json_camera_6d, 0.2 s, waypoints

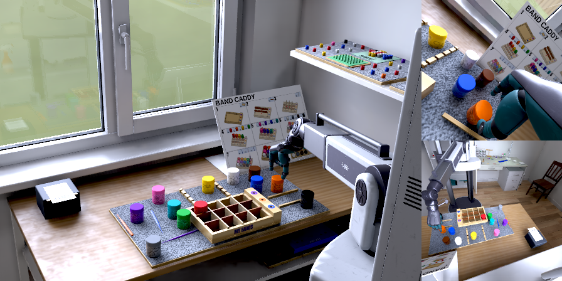R 235 109 1972, -3 91 41, -50 -37 79, 32, tips 15 13 122, 15 83 123, 6 36 87, -8 31 79, -18 32 70. Base. Camera 1000, 3 -91 -41
{"arm": {"position": [0.235, 0.109, 1.972], "rotation": [-0.867, 0.184, -0.463, -0.497, -0.369, 0.785], "gripper": 0.032, "thumb": [0.015, 0.013, 0.122], "index": [0.015, 0.083, 0.123], "middle": [0.006, 0.036, 0.087], "ring": [-0.008, 0.031, 0.079], "little": [-0.018, 0.032, 0.070]}, "base": [0.000, 0.000, 0.000]}

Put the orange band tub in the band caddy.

{"arm": {"position": [0.237, 0.120, 1.979], "rotation": [-0.867, 0.184, -0.463, -0.497, -0.368, 0.786], "gripper": 0.031, "thumb": [0.015, 0.013, 0.122], "index": [0.015, 0.084, 0.123], "middle": [0.006, 0.036, 0.087], "ring": [-0.008, 0.031, 0.078], "little": [-0.018, 0.032, 0.071]}, "base": [0.000, 0.000, 0.000]}
